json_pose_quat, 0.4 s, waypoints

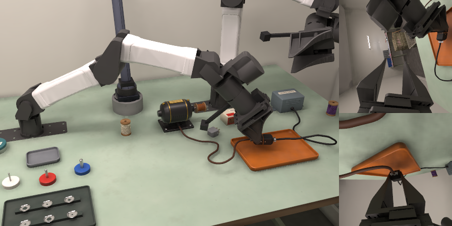R 328 289 839, 25 66 -71, -93 37 2, 24. L 303 381 1037, 77 -58 -26, -5 36 -93, 45. Camera 1068 -183 1403, -83 25 -50, 29 96 0
{"right": {"position": [0.328, 0.289, 0.839], "rotation": [0.311, -0.514, 0.768, 0.220], "gripper": 0.024}, "left": {"position": [0.303, 0.381, 1.037], "rotation": [0.341, -0.260, 0.751, -0.501], "gripper": 0.045}}

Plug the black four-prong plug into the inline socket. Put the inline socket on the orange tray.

{"right": {"position": [0.330, 0.302, 0.819], "rotation": [0.323, -0.513, 0.763, 0.224], "gripper": 0.019}, "left": {"rotation": [0.343, -0.259, 0.751, -0.502]}}
